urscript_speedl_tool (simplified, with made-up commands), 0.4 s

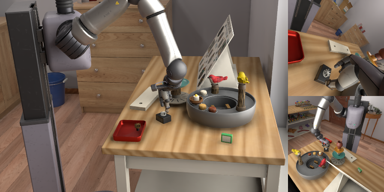R 50 615 1348, 0 100 0, -29 0 96, 26, tips 13 13 104, 13 66 105, 5 37 62, -8 34 55. Base. Camera 672, -2 39 92, 100 5 0

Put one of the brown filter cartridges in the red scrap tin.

speedl(in_tool([-0.166, -0.022, -0.125, 0.00, 0.00, 0.21]), a=5)
rq_move(171)
set_thumb([-0.003, -0.003, 0.000])
set_index([0.000, 0.000, 0.000])
set_middle([0.000, 0.000, 0.000])
set_ring([0.000, 0.000, 0.000])
set_base([0.000, 0.000, 0.000])
